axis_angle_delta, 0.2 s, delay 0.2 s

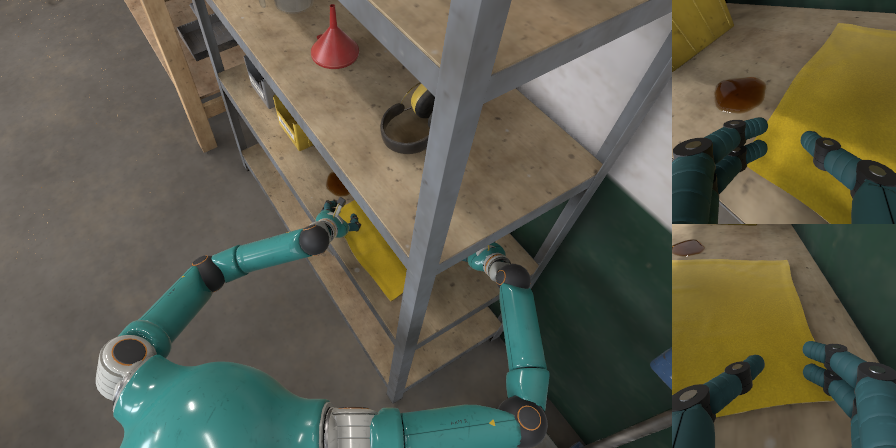R 724 -406 580, 70 42 -58, 58 -80 12, 34, tips 0 -27 146, 12 25 147, -12 25 147. L 744 -71 569, 79 -11 -61, -28 -94 -19, 29, tips 0 24 145, 12 -23 147, -12 -23 147. Camera -5 -294 1737, 51 17 -84, 26 -97 -4

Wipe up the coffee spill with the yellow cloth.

right position: 0.2 0.0 -1.0; gripper: 3.4; thumb: 0.0 0.1 0.0; index: 0.0 0.0 0.0; middle: 0.0 0.0 0.0
left position: 0.6 -0.1 -0.7; rotation: -0.82 -0.15 0.55 1.0; gripper: 3.0; thumb: 0.0 0.0 0.0; index: 0.0 0.0 0.0; middle: 0.0 0.0 0.0
